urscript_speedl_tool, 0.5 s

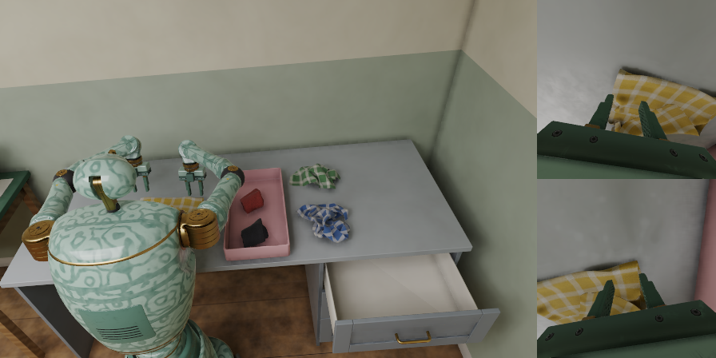R -402 1130 1225, -1 97 -24, 100 0 -7, 44. L -641 1094 1229, 0 97 -25, 100 0 0, 44. Base. Camera 1179, -4 66 75, 100 7 0

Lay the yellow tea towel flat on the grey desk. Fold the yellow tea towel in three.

speedl(in_tool([0.007, 0.000, 0.029, 0.00, 0.00, 0.00]), a=5) # right
rq_move(154) # right
speedl(in_tool([0.038, -0.002, 0.084, 0.00, 0.00, 0.00]), a=5) # left
rq_move(152) # left
set_base([0.000, 0.000, 0.000])
